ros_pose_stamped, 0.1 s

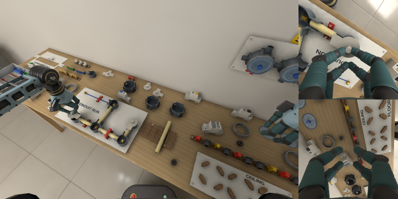R 305 -416 1069, 1 1 -100, -73 68 0, 22, tips 19 -19 131, 19 19 131, -19 19 131, -19 -19 131. L 489 389 934, -1 0 -100, -7 100 0, 7, tips 19 12 130, 19 -11 131, -19 -4 130, -19 6 130. Base. Head 0 52. Camera 127 0 1475, 61 0 -79, 0 -100 0
right_pose: {position: {x: 0.3046, y: -0.4162, z: 1.0694}, orientation: {x: -0.401, y: 0.916, z: 0.003, w: 0.005}}
right_gripper: {position: 0.0217}
right_thumb: {thumb_x: 0.0190, thumb_y: -0.0189, thumb_z: 0.1313}
right_index: {index_x: 0.0186, index_y: 0.0189, index_z: 0.1314}
right_middle: {middle_x: -0.0186, middle_y: 0.0188, middle_z: 0.1307}
right_ring: {ring_x: -0.0186, ring_y: -0.0187, ring_z: 0.1308}
left_pose: {position: {x: 0.4886, y: 0.3890, z: 0.9335}, orientation: {x: 0.038, y: -0.999, z: 0.001, w: 0.003}}
left_gripper: {position: 0.0066}
left_thumb: {thumb_x: 0.0185, thumb_y: 0.0115, thumb_z: 0.1300}
left_index: {index_x: 0.0186, index_y: -0.0113, index_z: 0.1306}
left_middle: {middle_x: -0.0186, middle_y: -0.0040, middle_z: 0.1303}
left_ring: {ring_x: -0.0186, ring_y: 0.0057, ring_z: 0.1300}
base: {forward: 0.0000, left: 0.0000, turn_left: 0.000}
head: {pan: -0.001, tilt: 0.909}

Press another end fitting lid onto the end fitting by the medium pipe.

right_pose: {position: {x: 0.2982, y: -0.4389, z: 1.0723}, orientation: {x: -0.392, y: 0.920, z: 0.002, w: -0.001}}
right_gripper: {position: 0.0220}
right_index: {index_x: 0.0186, index_y: 0.0188, index_z: 0.1314}
right_middle: {middle_x: -0.0186, middle_y: 0.0189, middle_z: 0.1306}
right_ring: {ring_x: -0.0186, ring_y: -0.0189, ring_z: 0.1308}
left_pose: {position: {x: 0.4889, y: 0.3892, z: 0.9332}, orientation: {x: 0.038, y: -0.999, z: 0.001, w: 0.003}}
left_gripper: {position: 0.0000}
left_thumb: {thumb_x: 0.0185, thumb_y: -0.0065, thumb_z: 0.1208}
left_index: {index_x: 0.0216, index_y: 0.0197, index_z: 0.1116}
left_middle: {middle_x: -0.0186, middle_y: 0.0237, middle_z: 0.1104}
left_ring: {ring_x: -0.0186, ring_y: -0.0205, ring_z: 0.1123}
